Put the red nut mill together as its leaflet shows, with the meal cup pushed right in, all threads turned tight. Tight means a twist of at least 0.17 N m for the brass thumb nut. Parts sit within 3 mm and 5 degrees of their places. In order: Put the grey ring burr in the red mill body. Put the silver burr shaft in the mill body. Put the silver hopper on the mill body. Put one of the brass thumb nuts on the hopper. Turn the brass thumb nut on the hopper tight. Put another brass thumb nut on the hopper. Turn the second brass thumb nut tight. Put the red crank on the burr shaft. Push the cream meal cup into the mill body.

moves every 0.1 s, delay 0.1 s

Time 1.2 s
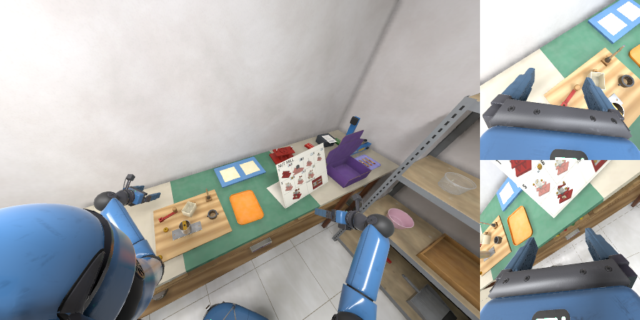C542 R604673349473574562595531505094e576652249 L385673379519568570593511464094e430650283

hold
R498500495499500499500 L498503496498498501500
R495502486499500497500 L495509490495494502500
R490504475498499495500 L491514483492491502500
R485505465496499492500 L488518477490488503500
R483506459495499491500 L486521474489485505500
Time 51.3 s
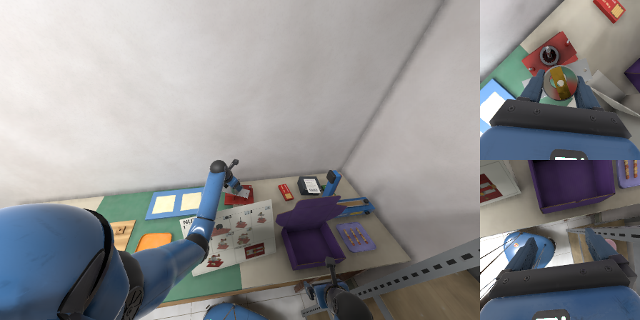C542 R577683282513591539598483508094e546647185 L497678392530591529570500428058e464647299

hold
hold
hold
hold
hold
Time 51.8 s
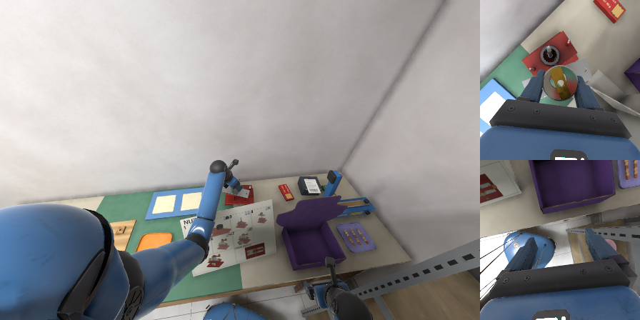C542 R577683282513591539598483508094e545647185 L497678392530591529570500428058e464647299

hold
L500490501500498500500
L502479504500494500500
L504469511501490500500
L506466518501488499500
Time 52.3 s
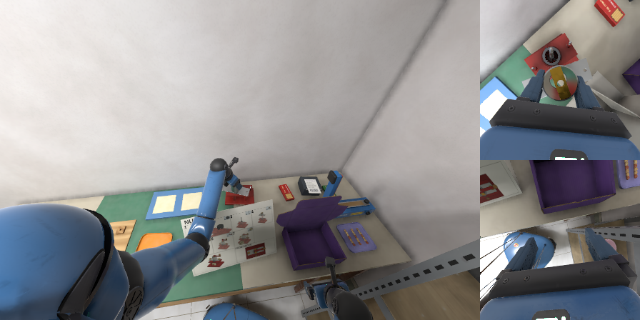C542 R577683282513591539598482508094e546647185 L498673393528591531574500433058e466645302

L509479529501487499500
L511498536501488499500
L508514528501491499500
L505523516501495500500
L502527505
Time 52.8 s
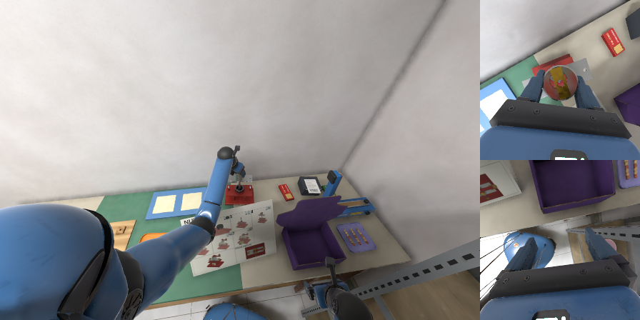C542 R577683282513591539598482508094e546647185 L502670407523590537586499449058e470638311

L500526500
L499525498
L499521499
L500512499
L500503500
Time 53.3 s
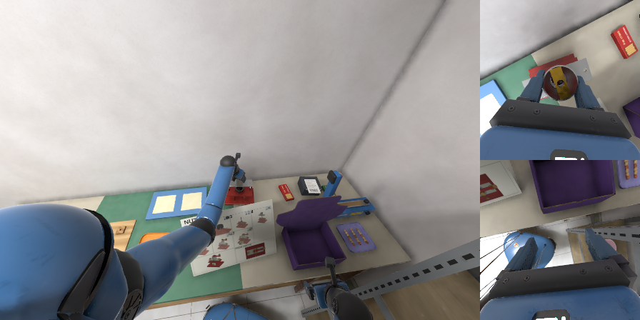C542 R577683282513591539598482508094e546647185 L502683409522590538586500450058e469640309

hold
hold
L500499499
hold
hold
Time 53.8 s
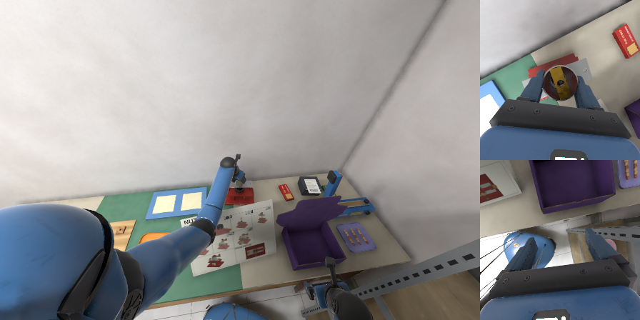C542 R577683282513591539598482508094e546647185 L502683409522590538586500450058e469640309

hold
L501504499
L501509499
L501511499500499499500
L500510499
L500510499500500500500
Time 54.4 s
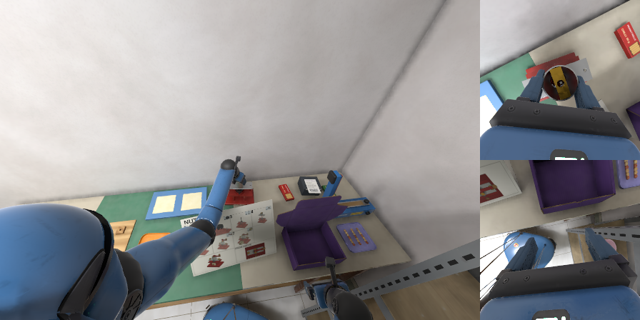C542 R577683282513591539598483508094e546647185 L503688408523590538587499450058e469640309

L500509500
L500509500
L500508499
L500507498
hold
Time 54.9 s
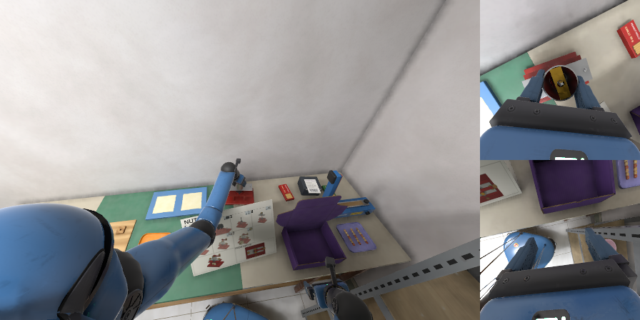C542 R577683283513591539598482508094e546647186 L503691409523589539587500450058e469640309

hold
hold
L500502499
L500498499
L501497500
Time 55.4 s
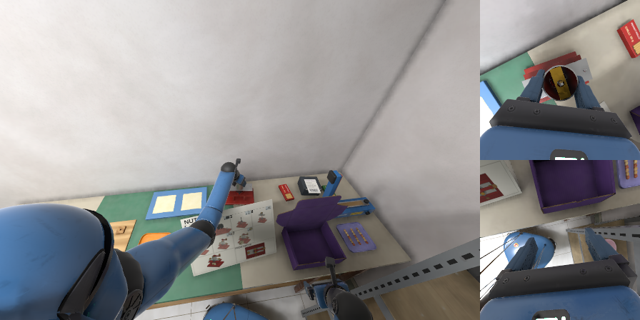C542 R577683282513591539598483508094e546647185 L503691408523590538587499450058e469640309

hold
L500500499
L500503499
L500504499
L500504500
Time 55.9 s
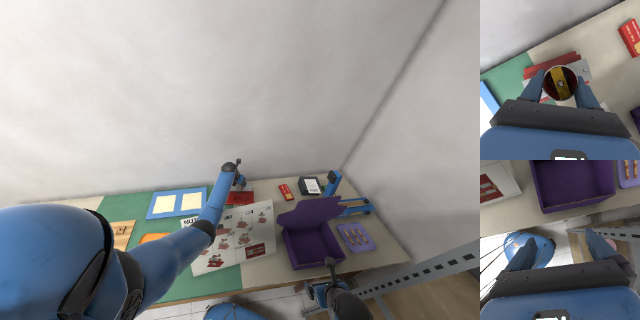C542 R577683282513591539598482508094e546647185 L503692408522590538587499450058e470640309

L500503500
hold
hold
L498501500
L497501500
hold
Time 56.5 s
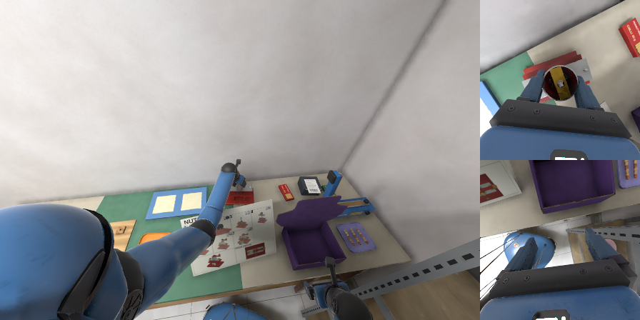C542 R577683282513591539598483508094e546647185 L503692409523590538587500450058e469640309

hold
hold
L499502499500500500515
hold
hold
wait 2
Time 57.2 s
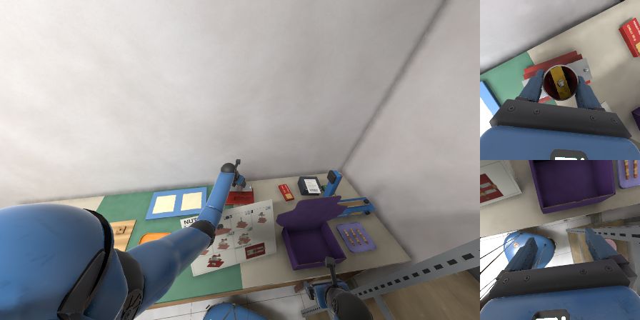C542 R577683282513591539598483508094e546647185 L502693408523590538587500450073e469640309

hold
L500498500
L500491500
L500482500
L500477500
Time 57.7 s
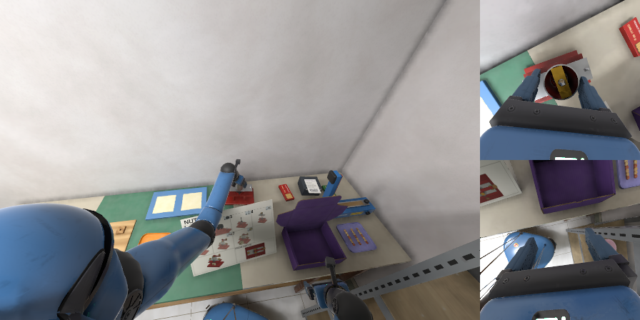C542 R577683282513591539598483508094e546647185 L502690408523590538587500450073e469640309

L499475499
L493479494501500501500
L484485487502499503500
L475493478504499504500
L468497472506499505500
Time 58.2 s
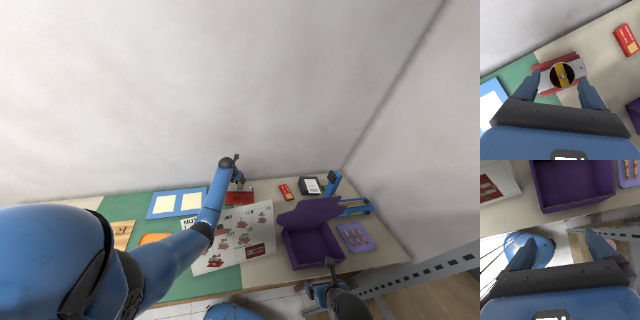C542 R577683282513591539598483508094e546647185 L497680404520589541587503451073e466644302

L466500469505498506500
L468500472505498506500
L475500478504499504500
L482501485503499503500
L491501493
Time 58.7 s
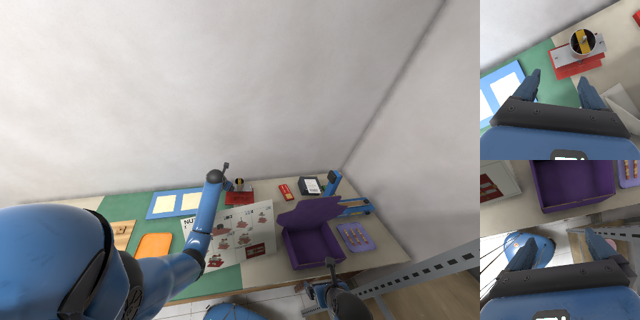C542 R577683282513591539598482508094e546647186 L483679391512586549587515454073e462652288

L498501498
L500500500
hold
hold
B499502502
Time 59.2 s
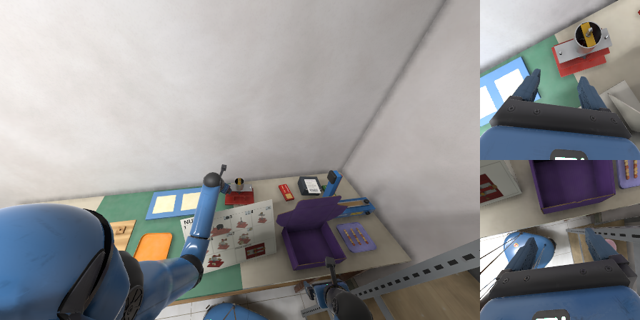C542 R577683282513591539598483508094e546647185 L480679389510586550587517454073e461653285

B498507504
B496513507
B494518511
B492523515
B490527517
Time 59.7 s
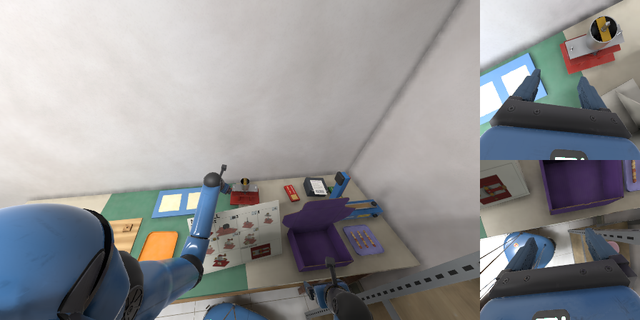C542 R577683282513591539598483508094e545647185 L480679389510586550587517454073e460653285

B489531519
B488535522
B487539525
B485541526
B484544528
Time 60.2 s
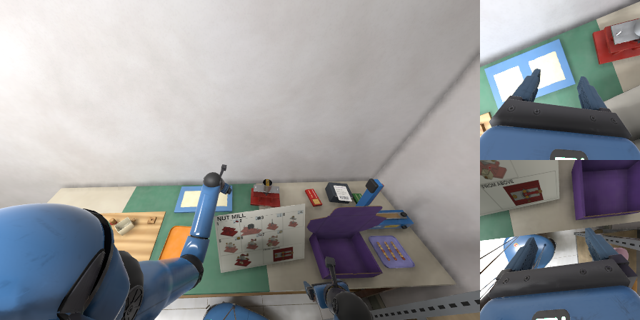C542 R577683282513591539598483508094e545647185 L480679389510586550587517454073e460653285

B483546529
B483548530
B482548531
B482549531
B483548531
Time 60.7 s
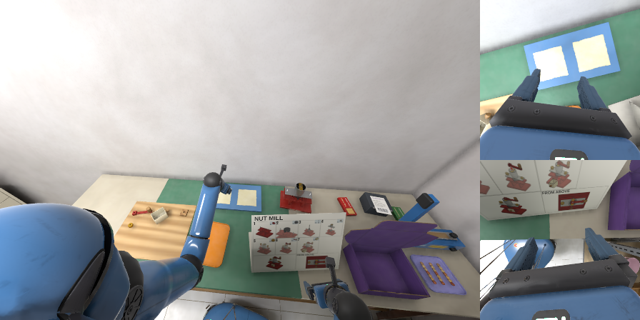C542 R577683282513591539598482508094e546647185 L480679389510586550587517454073e461653284

B483548530
B483546529
B484545528
B485542527
B486540525
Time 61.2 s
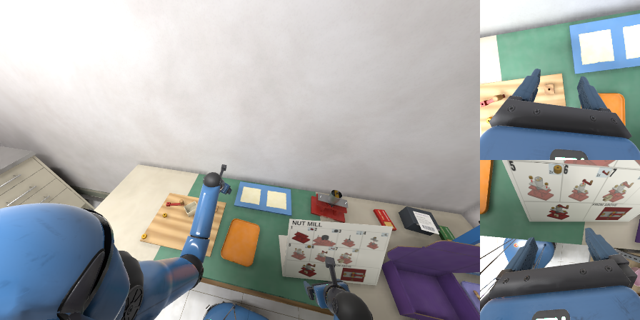C542 R577683282513591539598482508094e546647185 L480679389510586550587516454073e461653285

B487536523
B488533521
B490529519
B492524515
B493519512
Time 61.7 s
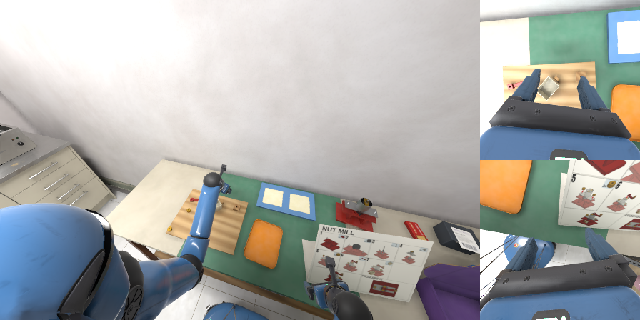C542 R577683282513591539598482508094e547647185 L481679389510586550587516454073e462653285

B495514509
B497509506
B499504503
hold
hold
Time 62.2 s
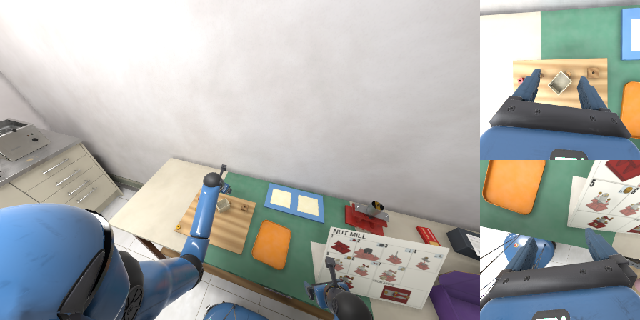C542 R577683282513591539598482508094e546647185 L480679389510586550587516454073e461653285

hold
hold
hold
L492505499498500500473
L484511497495500501500
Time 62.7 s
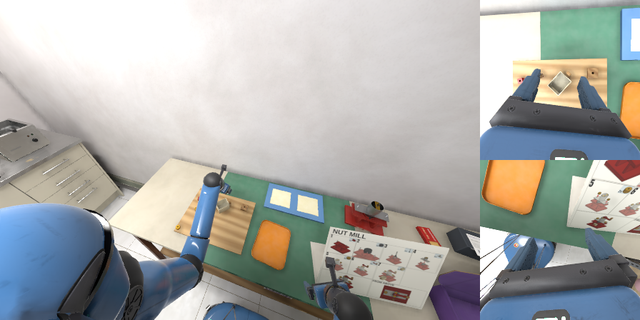C542 R577683282513591539598482508094e546647185 L479680389510587549587516454073e461653285

L474518496491500502500
L467523496489500503500
L462527495487500503500
L460528494486500503500
L459528493487500503500
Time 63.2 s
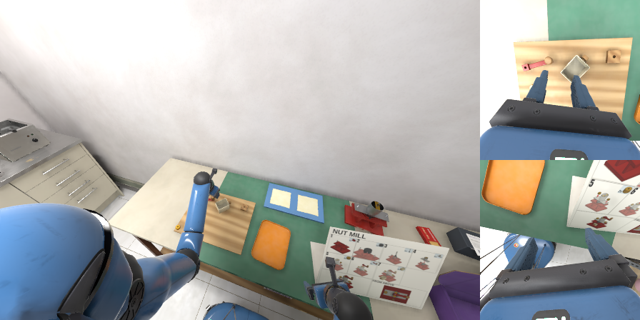C542 R577683282513591539598483508094e546647185 L461693386506595529587510451046e456651290

L460528493487500503500
L460527493486500503500
L461526494487500503500
L467525495489500502500
L474523496491500502500
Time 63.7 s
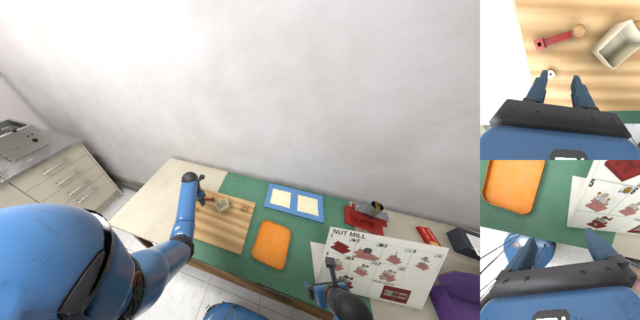C542 R577683282513591539598483508094e546647185 L440709383502600505586501449046e450646301

L484520497495500502500
L493517498498500501500
L498509499
hold
hold
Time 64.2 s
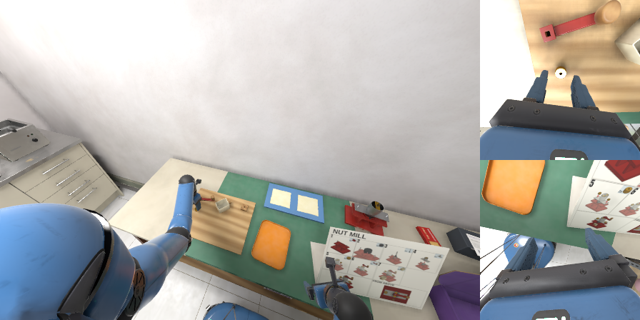C542 R577683282513591539598483508094e546647185 L435716382500600500586500449046e448644304

hold
hold
L501508500
L501516500
L501519500500501500500
L501517501
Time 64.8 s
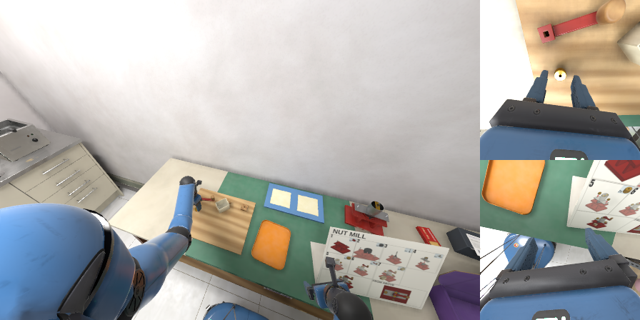C542 R577683282513591539598482508094e546647185 L436720382500600500586500449046e448643306

L500510501500500500500
L500503500
hold
L500499499500500500460
L500499500500500500460
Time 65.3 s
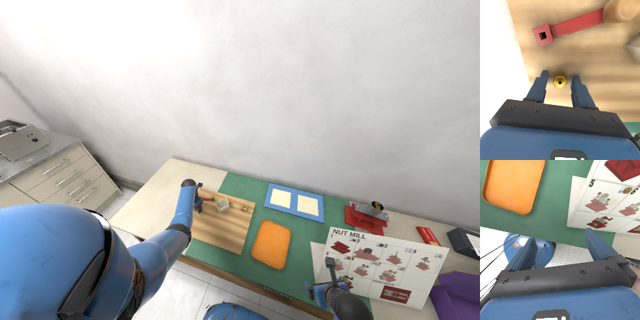C542 R577683282513591539598482508094e546647185 L436724382500600500586500449046e448642307

L500500500500500500460
hold
L500500500500500500460
hold
L500498500
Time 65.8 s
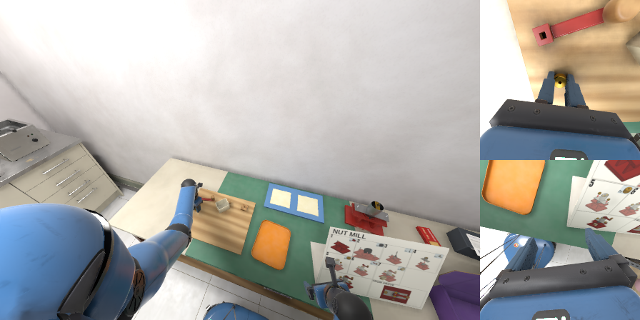C542 R577683282513591539598482508094e546647185 L436724382500600500586500449023e448642307

L500492500
L500486500
L500484500
L500484500
L500489499
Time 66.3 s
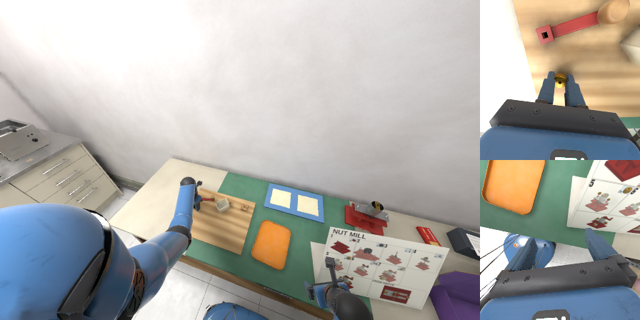C542 R577683282513591539598482508094e546647185 L436718382500600500586500449023e448643305

hold
L500500500
hold
hold
hold
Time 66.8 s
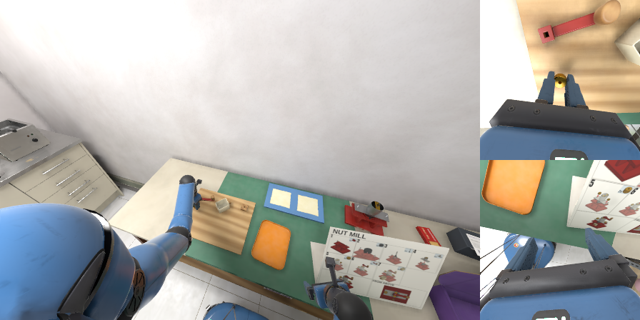C542 R577683282513591539598482508094e546647185 L436717382500600500586500449023e448644305

L501491498504499501500
L502482495508497501500
L504473491512496501500
L504466489515495501500
L505463489516495501500
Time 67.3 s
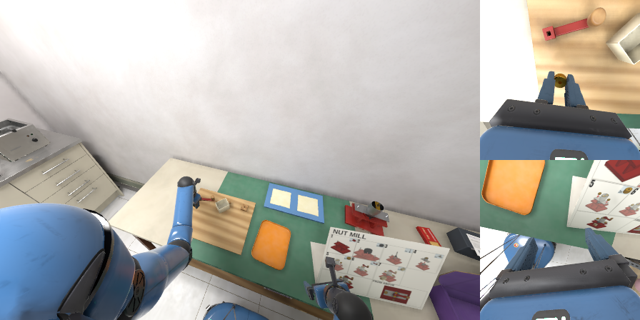C542 R577683282513591539598482508094e546647185 L437706379498599517589510455023e451651290

L505463489516495501500
L504463489516495501500
L504464490515495500500
L504469492513496500500
L503477494510497500500
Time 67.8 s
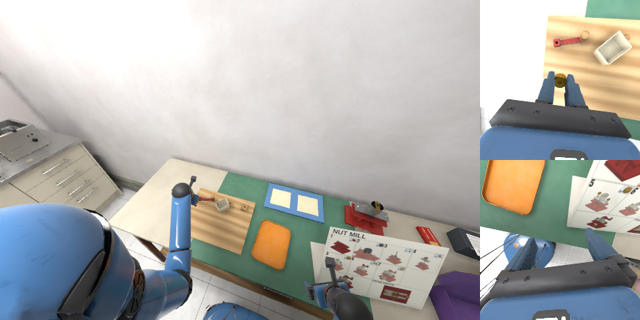C542 R577683282513591539598482508094e546647185 L440686374494590544592522467023e454656272

L501488497505498500500
L500496499
hold
hold
B501497496
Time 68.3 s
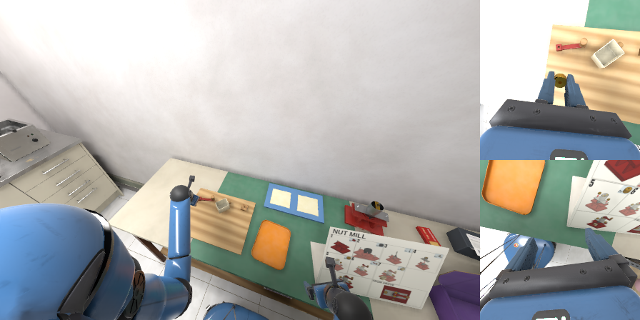C542 R577683282513591539598482508094e546647185 L440683373493588547593523470023e454656269

B503487484
B505473468
B507461453
B508452443
B509446436
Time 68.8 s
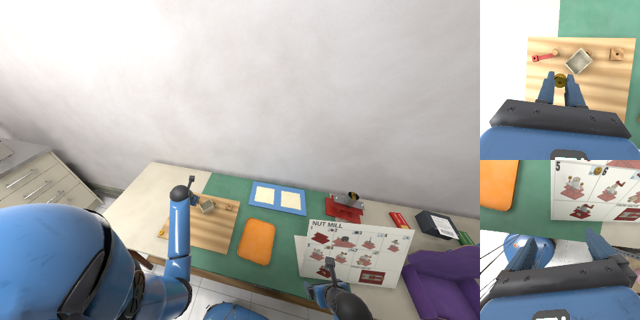C542 R578683282513591539598482508094e548647185 L441684372494588547593523470023e456656269

B509445434
L500499498501500500500 B508449438
B507456446
B506466457
B504479472
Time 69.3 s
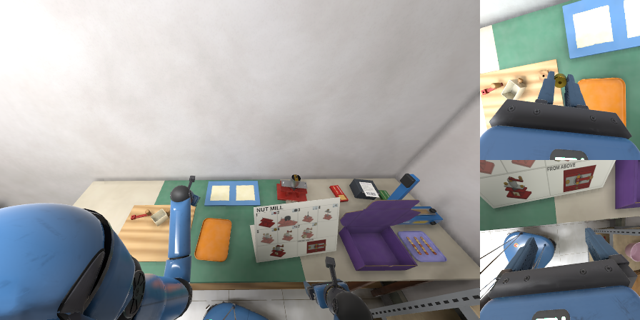C542 R576683282512591539598483508094e544647186 L439683373493587548592524470023e453656269

B502491488
B506494490
B513487478
B522476463
B528467451
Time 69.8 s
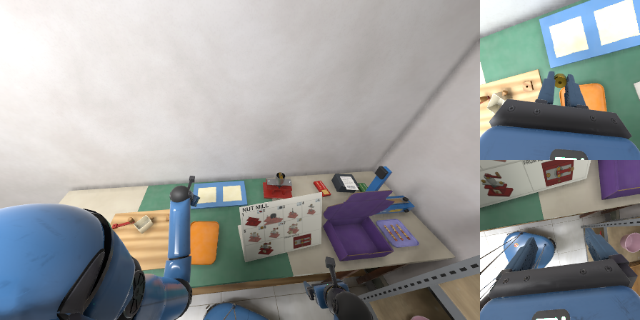C542 R579682283514591539598481508094e551647186 L442684373495587548593522470023e459656270

B532461443
B534459439
L502498499 B534459439
B532462442
B526469451
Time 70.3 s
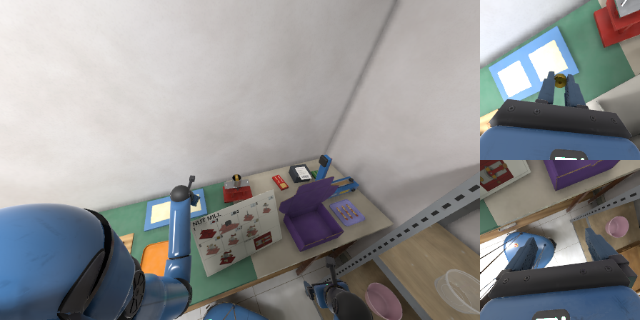C542 R576683282513591539598483508094e544647184 L439683372493588548592524470023e453656268

B520477462
B513485476
B506494490
hold
hold
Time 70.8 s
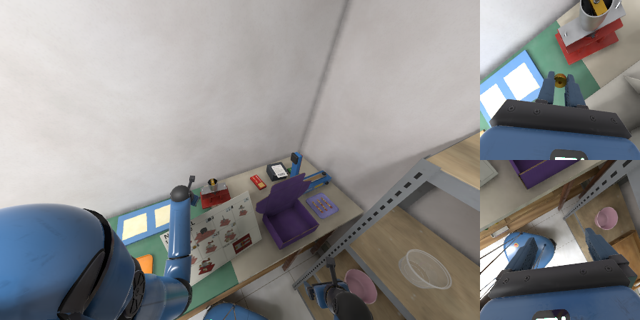C542 R576683282513591539598483508094e544647185 L439683373493588548592524470023e453656269

hold
hold
hold
hold
hold
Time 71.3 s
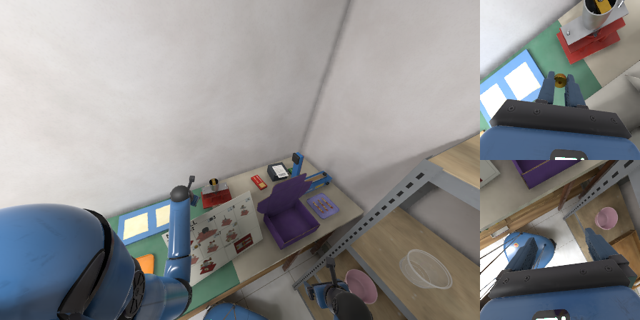C542 R577683282513591539598482508094e546647185 L440683373493587548592523470023e454656269

hold
hold
L500502508496500499500
L504504518491500499500
L507505527487500499500
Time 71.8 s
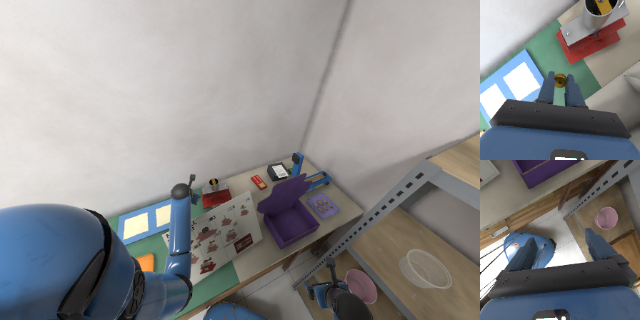C542 R577683282513591539598482508094e546647186 L441684377494590542593521469023e454655277

L508507532484500498500
L508507534483500497500
L507506534483500497500
L506504531485500498500
L506504529486500498500
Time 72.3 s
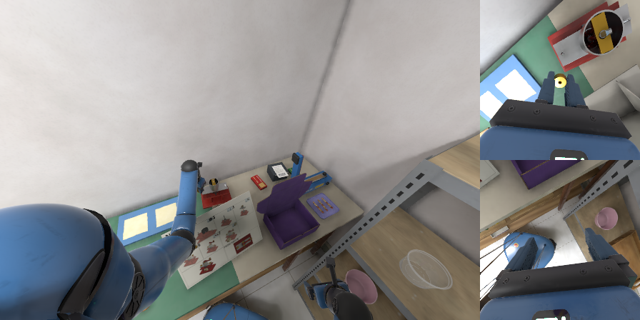C542 R577683282513591539598482508094e546647185 L445688394498599512593506464023e452642308

L505508521489500498500
L504513513493500499500
L502512506
L501504502499500500500
hold
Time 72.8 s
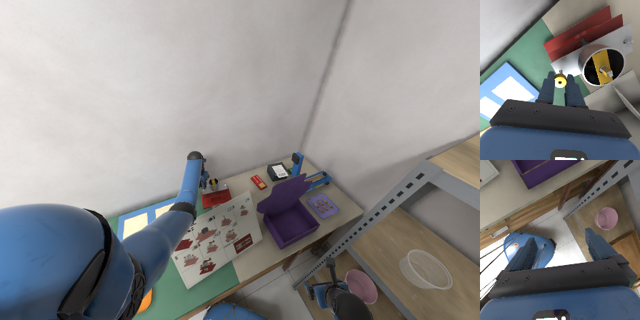C542 R577683282513591539598483508094e546647185 L446693401500600500593500464023e452630322

hold
hold
hold
L501505500
L501510500
L501511500501500500500
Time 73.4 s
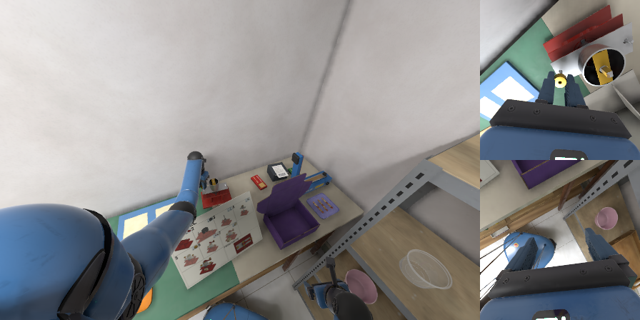C542 R577683282513591539598483508094e546647185 L447694401500600499593500464023e452630322

L500510499
L500510499
L500509500
L500505500
L499502499
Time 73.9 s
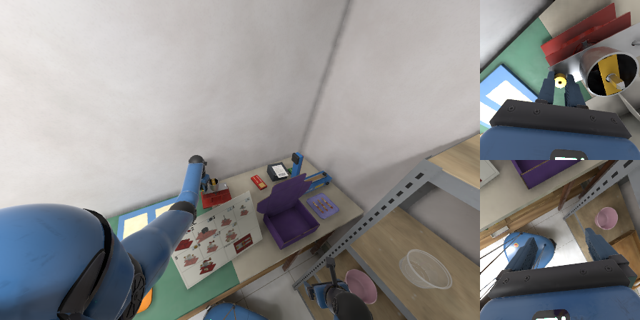C542 R577683282513591539598483508094e546647185 L447699402500600500593500464023e452630322

hold
hold
L499502499500523500500
L499502499500546500500
L499502499500553500500
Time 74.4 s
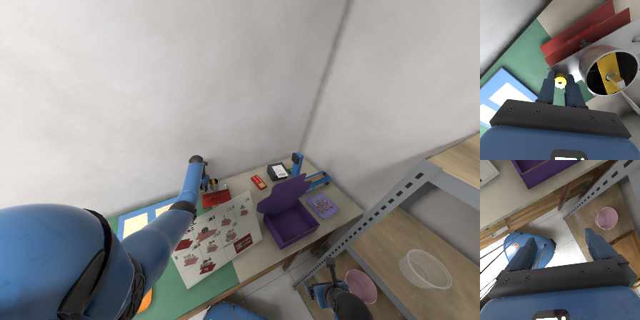C542 R577683282513591539598483508094e546647185 L447699402500600500582500443023e452630322

L499502499500554500500
L499502499500555500500
L499502499500555500500
L499501499500555500500
L499501499500554500500
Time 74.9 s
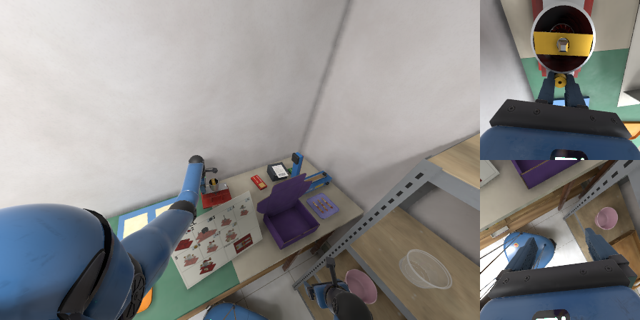C542 R577683282513591539598483508094e546647185 L447699402500600500494500400023e452630323

L499501499500554500500
L499501499500555500500
L499501499500555500500
L499501499501554500500
L499501499501554500500
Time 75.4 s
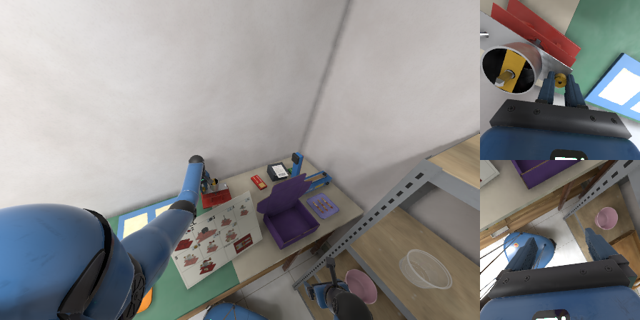C542 R577683282513591539598483508094e546647185 L447700402500600500411500454023e452630322

L499501499500554500500
L499501499500554500500
L499501499500554500500
L499501499500554500500
L499501499500554500500
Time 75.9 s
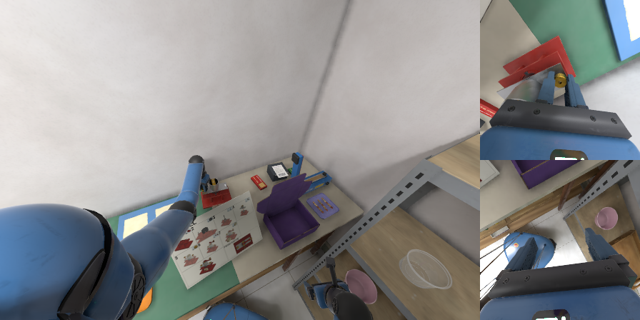C542 R577683282513591539598483508094e546647185 L447700402501600500415500552023e452630322

L499501499500554500500
L499501499500554500500
L499501499500554500500
L499501499501554500500
L499501499501554500500
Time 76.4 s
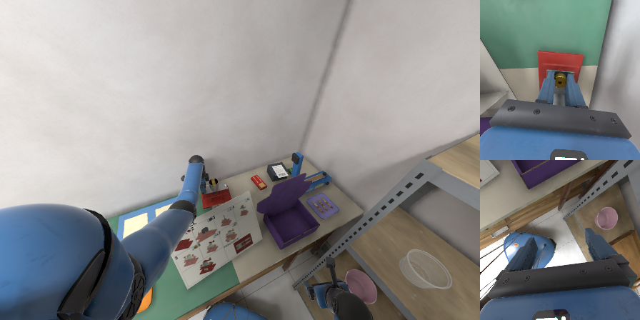C542 R577683282513591539598483508094e546647185 L447700402500600500500500600023e452630322

L499501499500551500510
L499501499500533500509
L499501499500514500500
L499500500500505500500
hold
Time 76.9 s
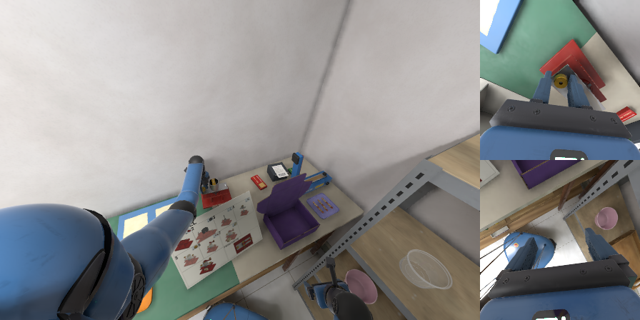C542 R577683282513591539598482508094e546647185 L447700401500600500559500581033e452630323

hold
hold
hold
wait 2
L500500500500477500500
L500500500500454500500
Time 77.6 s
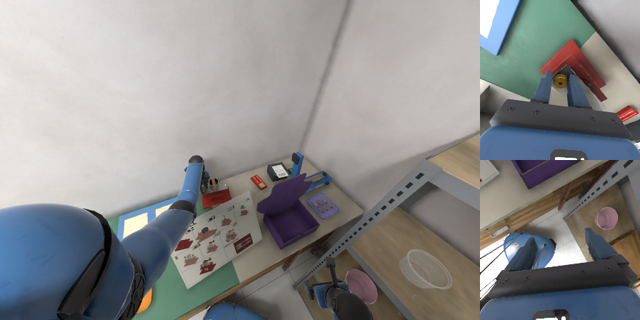C542 R577683282513591539598482508094e546647185 L447700401500600500555500583032e452630323

L500500500500446500500
L500500499500446500500
L500499499500446500500
L500499500500446500500
L500500500500446500500
